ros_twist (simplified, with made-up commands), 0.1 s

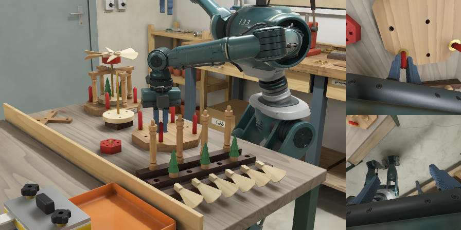R 303 -326 360, 0 0 -100, 0 -100 0, 110. L 493 305 70, 0 0 -100, -99 11 0, 13. Base. Camera 787 1428 500, -27 -91 -32, -96 28 1

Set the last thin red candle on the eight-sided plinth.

right_twist: {linear: {x: 0.000, y: 0.000, z: 0.000}, angular: {x: 0.00, y: 0.00, z: 0.00}}
right_gripper: {position: 0.110}
left_twist: {linear: {x: 0.003, y: -0.005, z: 0.010}, angular: {x: 0.00, y: 0.00, z: 0.00}}
left_gripper: {position: 0.024}
cmd_vel: {linear: {x: 0.000, y: 0.000}, angular: {z: 0.00}}
